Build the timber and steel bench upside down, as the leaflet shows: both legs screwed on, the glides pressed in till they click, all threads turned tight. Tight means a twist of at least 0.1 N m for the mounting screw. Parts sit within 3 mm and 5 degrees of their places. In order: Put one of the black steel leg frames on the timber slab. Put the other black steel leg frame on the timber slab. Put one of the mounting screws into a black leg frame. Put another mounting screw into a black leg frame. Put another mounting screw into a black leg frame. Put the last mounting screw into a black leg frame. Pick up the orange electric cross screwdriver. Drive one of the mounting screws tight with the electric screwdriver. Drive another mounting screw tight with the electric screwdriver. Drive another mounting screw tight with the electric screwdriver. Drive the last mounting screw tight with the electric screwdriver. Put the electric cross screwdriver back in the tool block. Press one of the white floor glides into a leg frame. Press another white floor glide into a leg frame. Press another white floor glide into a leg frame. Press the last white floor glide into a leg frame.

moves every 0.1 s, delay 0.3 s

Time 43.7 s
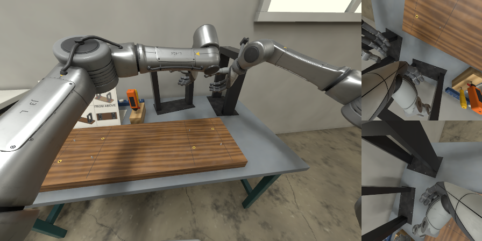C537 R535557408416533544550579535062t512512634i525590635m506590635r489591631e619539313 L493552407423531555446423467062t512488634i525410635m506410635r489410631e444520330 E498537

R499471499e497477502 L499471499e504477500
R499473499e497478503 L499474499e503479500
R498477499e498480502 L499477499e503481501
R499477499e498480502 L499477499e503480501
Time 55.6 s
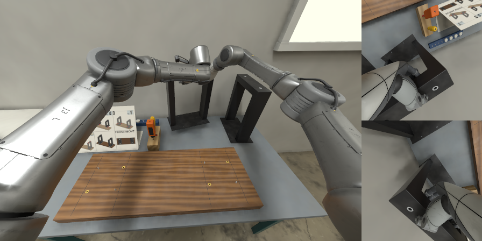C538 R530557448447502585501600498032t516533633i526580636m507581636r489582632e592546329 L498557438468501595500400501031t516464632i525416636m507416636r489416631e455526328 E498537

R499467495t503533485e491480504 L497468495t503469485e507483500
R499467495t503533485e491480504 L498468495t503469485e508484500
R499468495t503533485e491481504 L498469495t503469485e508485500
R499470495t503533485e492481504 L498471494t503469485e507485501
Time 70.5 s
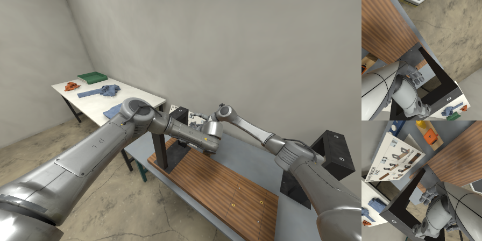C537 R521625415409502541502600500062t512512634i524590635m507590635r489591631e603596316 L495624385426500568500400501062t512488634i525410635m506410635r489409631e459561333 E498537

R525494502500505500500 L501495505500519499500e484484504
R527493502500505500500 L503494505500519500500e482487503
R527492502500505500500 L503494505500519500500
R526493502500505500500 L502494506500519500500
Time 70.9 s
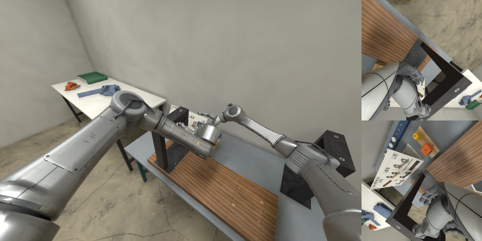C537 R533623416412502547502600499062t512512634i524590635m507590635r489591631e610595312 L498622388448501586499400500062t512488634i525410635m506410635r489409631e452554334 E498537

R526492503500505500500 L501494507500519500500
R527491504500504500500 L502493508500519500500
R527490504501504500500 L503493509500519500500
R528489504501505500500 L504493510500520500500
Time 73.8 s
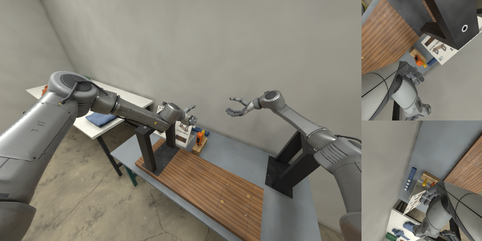C537 R581604428425502567501600499062t512512634i524590635m507590635r489591631e624582307 L517608411565500576499400501062t512488634i525410635m506410635r489409631e421542332 E498537

B506456425
B505457428
B505460434
B505466443
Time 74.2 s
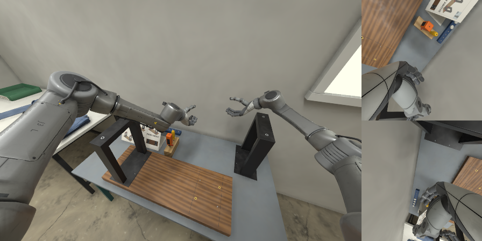C538 R580604427425501566501600499062t512512634i524590635m507590635r489591631e627582303 L517608411564500576499400501062t512488634i525410635m506410635r489409631e425541335 E498537

B505473454
B503479465
B502487479
hold
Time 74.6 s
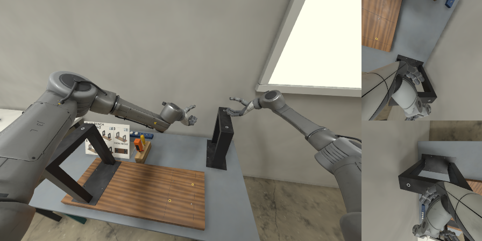C537 R579604427425501566500600499062t512512634i524590635m507590635r489591631e623582305 L516608411564501577499400501062t512488634i525410635m506410635r489409631e420541334 E498537

hold
hold
hold
hold
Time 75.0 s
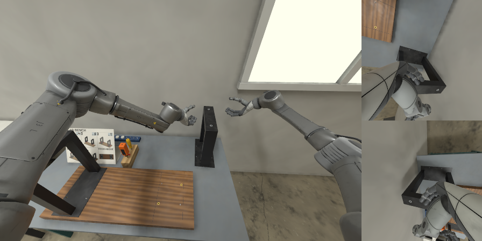C537 R579604427425501566501600499062t512512634i524590635m507590635r489591631e621582307 L516608411564500577499400501062t512488634i525410635m506410635r489409631e417542332 E498537

L502499499
R499501498 L499501499
R497505498e495508504 L497506498e502510501
R496512498e495515504 L497513498e502517501
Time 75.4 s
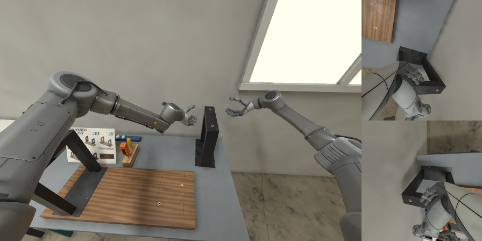C537 R580604428425501566501600499062t512512634i524590635m507590635r489591631e622582307 L517608411564500576499400501062t512488634i525410635m506410635r489409631e419542333 E498537

R498520499e495520504 L498520499e503524501
R500522499e495522504 L500522499e503525501
R500519499e496521504 L500519499e503522501
R499518498e496520504 L499518499e503522501
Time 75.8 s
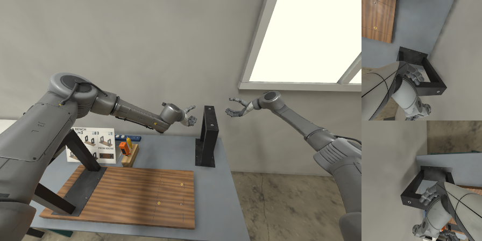C537 R579605428425501566501600499062t512512634i524590635m507590635r489591631e622584307 L516609411564500577499400501062t512488634i525410635m506410635r489409631e419544333 E498537

R499516498e496519504 L498517498e502521501
R498517498e496520504 L499518498e503521501
R499518498e496521504 L499519499e503522501
R499518499e496521504 L499518499e503521501
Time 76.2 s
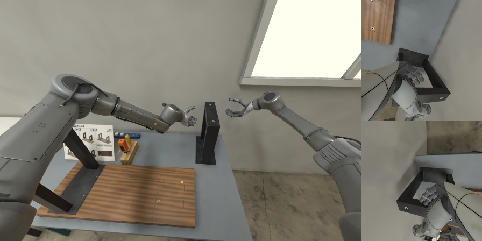C537 R579606427425501566501600499062t512512634i524590635m507590635r489591631e622584307 L516610411564500577499400501062t512488634i525410635m506410635r489409631e419544333 E498537

R499519499e496521504 L499519499e502522501
R499518498e496521504 L499519498e502522501
R499518498e496521504 L499518498e502522501
R499518498e496521504 L499518498e502522501
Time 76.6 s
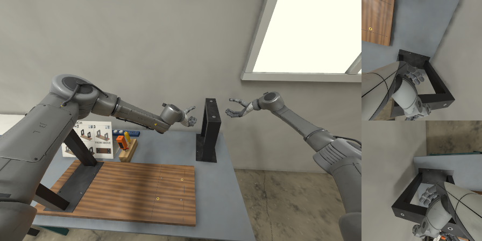C537 R580605428425501566501600499062t512512634i524590635m507590635r489591631e622584307 L516609411564500576499400501062t512488634i525410635m506410635r489409631e419544333 E498537

R499518499e496521504 L499518499e503522501
R499515499e496520504 L499516499e503519500
R499510499e497516504 L499511499e503514500
hold
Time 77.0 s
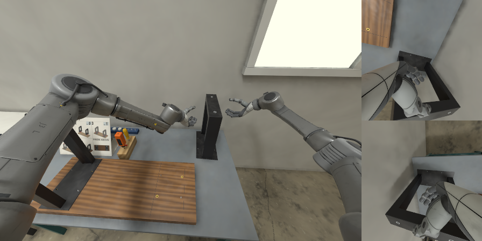C537 R580605428425501566501600499062t512512634i524590635m507590635r489591631e622584307 L516610411564500576499400501062t512488634i525410635m506410635r489409631e419544333 E498537

R498499498
hold
hold
hold
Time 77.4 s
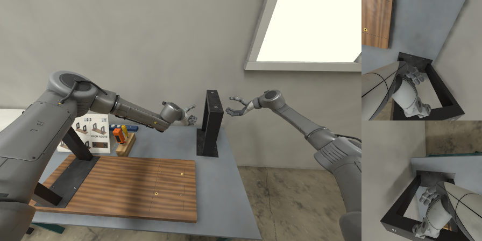C538 R580603428425501566501600499062t512512634i524590635m507590635r489591631e622581307 L517607411564500576499400501062t512488634i525410635m506410635r489409631e419541332 E498537

L500499501500502500500
R499498499 L501497502500505500500
R498496499500501500500 L502494504500509500500
R497495500500502500500 L504493506501512500500
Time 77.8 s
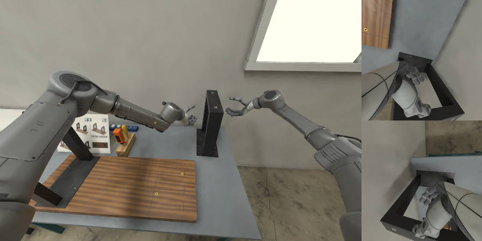C537 R580603428425501566501600499062t512512634i524590635m507590635r489591631e622582307 L517608411565500576499400501062t512488634i525410635m506410635r489409631e419541333 E498537

R497495500501502500500 L505492509501514500500
R497496501501502500500 L507492510500515500500
R497496501 L507491509500515500500
R496496501500501500500 L507491508501515500500
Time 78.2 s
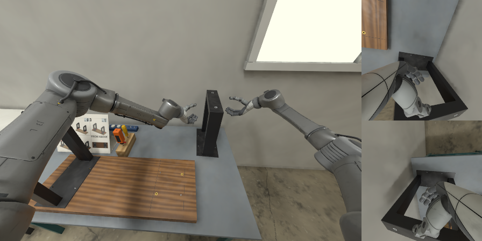C537 R579602428426501568501600499062t512512634i524590635m507590635r489591631e622581307 L519606414575500566499400501062t512488634i525410635m506410635r489409631e419541333 E498537

R496496501500502500500 L505492507501514500500
R496497500 L504494506501512500500
R497497499501501500500 L503495504501509500500
R498498499 L502496502500505500500
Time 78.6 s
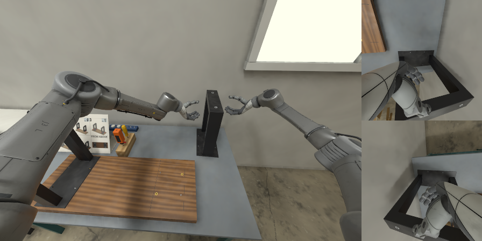C537 R578601429428501569500600499062t512512634i524590635m507590635r489591631e622580308 L523602417588500548500400501062t512488634i525410635m506410635r489409631e423542334 E498537

R498498499 L500498500500503500500
hold
L498499499
hold
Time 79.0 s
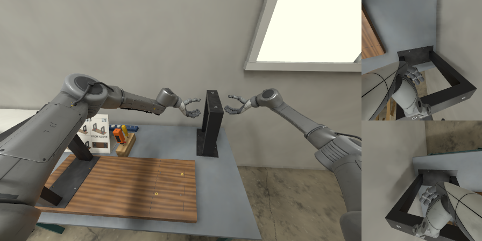C537 R577601430429500570500600500062t512512634i524590635m507590635r489591631e622580308 L525601419593500538500400501062t512488634i525410635m506410635r489409631e426544334 E498537

hold
hold
R500499498 L500499498
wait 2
L499499499
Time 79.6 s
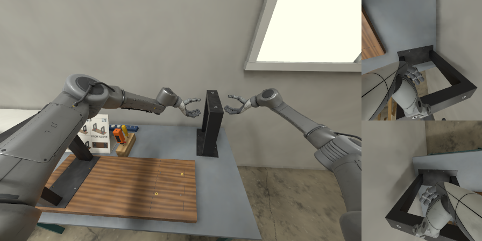C537 R577601430429500570500600500062t512512634i524590635m507590635r489591631e622580308 L525601419593500537500400500062t512488634i525410635m506410635r489409631e426544334 E498537

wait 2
R493498501 L505499499
R486498504 L513499500
R479498508 L521499501
R474499510 L526499503
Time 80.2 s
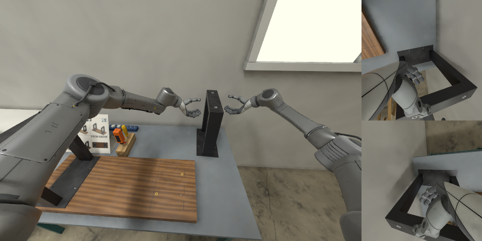C537 R577601430429500570500600500062t512512634i524590635m507590635r489591631e622580308 L525601419593500537500400500062t512488634i525410635m506410635r489409631e427544334 E498537

R472498511 L528498503501499500500
R473498511 L527497502
R477498509 L523498501
R482498506 L518499501
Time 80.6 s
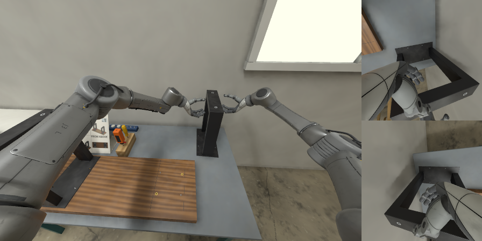C537 R568601434429500570500600500062t512512634i524590635m507590635r489591631e616580313 L535601420593500537500400500062t512488634i525410635m506410635r489409631e438546335 E498537

R487498503 L512499500e522504499
R491499502 L507498499e515503499
L503498498
R497498499
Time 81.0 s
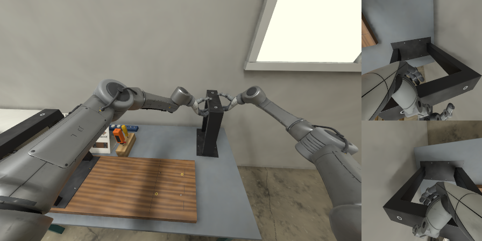C537 R559600438429500570500600500062t512512634i524590635m507590635r489591631e611580317 L545601422593500538500400500062t512488634i525410635m506410635r489409631e447547335 E498537

hold
hold
L499499498
hold
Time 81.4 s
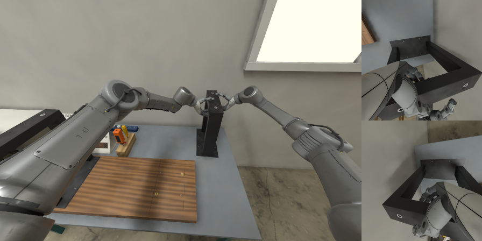C537 R558601439429500570500600500062t512512634i524590635m507590635r489591631e610580318 L546601422593500538500400500062t512488634i525410635m506410635r489409631e448548335 E498537

Rt501504500i500496500m500497500r500497500 Lt501497500i500504500m500503500r500503500
Rt501505500i500495500m500495500r500495500 Lt501495500i500505500m500505500r500505500
Ri500495500r500495500 Li500505500r500505500
Rt501504500i500495500m500495500r500495500 Lt501496500i500505500m500505500r500505500
Rt501504500i500496500m500496500r500495500 Lt501496500i500505500m500505500r500505500
Ri500496500m500496500r500495500 Li500505500m500505500r500505500
